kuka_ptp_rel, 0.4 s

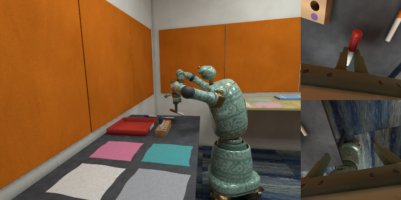R joints 145 43 -94 114 -100 120 -148, 465 -168 193, 0 0 -100, 0 -100 0, 110. L joints -44 133 82 122 144 -109 112, 474 181 105, 0 -1 -100, 6 -100 1, 16. Torso joints 117. Base. Camera 297 1824 493, 23 -96 -17, -97 -23 -5

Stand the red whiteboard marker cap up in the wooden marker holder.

R: PTP_REL {A1 -0.30, A2 0.05, A3 -0.10, A4 0.07, A5 -0.08, A6 -0.23, A7 0.08}
L: PTP_REL {A1 0.93, A2 -9.54, A3 2.78, A4 8.37, A5 -10.08, A6 -0.83, A7 -0.91}
L: GRIP(0.4)
SET_torso({t1 1.5})
